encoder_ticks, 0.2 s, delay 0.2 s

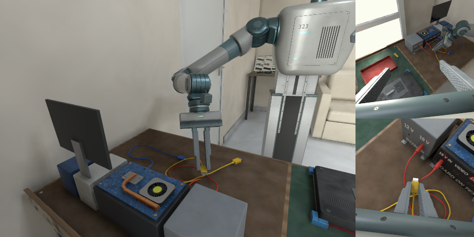R joints 37 53 -40 100 57 -72 11, 671 -372 67, 42 17 -89, 36 -93 0, 19. L joints 73 33 -46 134 -113 87 49, 551 30 406, 51 -58 -64, -68 -73 12, 128. Torso joints 752. Base. Camera 1118 -269 400, -87 -35 -36, -35 93 -5
2475,2649,1596,3190,2699,1233,2174,19,2875,2429,1519,3577,765,3042,2606,128,752,0,0,2048

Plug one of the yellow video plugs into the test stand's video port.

2472,2627,1616,3173,2585,1185,2386,0,2875,2429,1519,3577,765,3042,2606,128,752,0,0,2048
